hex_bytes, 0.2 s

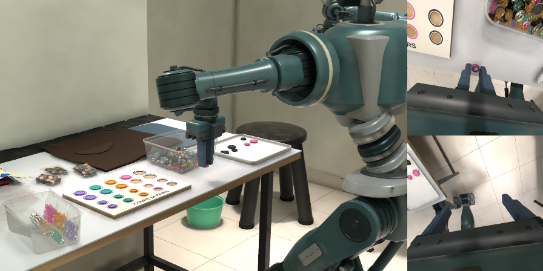R 420 381 1998, 0 100 0, 78 0 62, 110. L 10 542 1569, 0 100 0, 65 0 76, 18. Base. Camera 602, 0 29 96, 100 -1 0

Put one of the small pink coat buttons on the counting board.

8008008008008008000008835C67FE7F2800804E05800800800
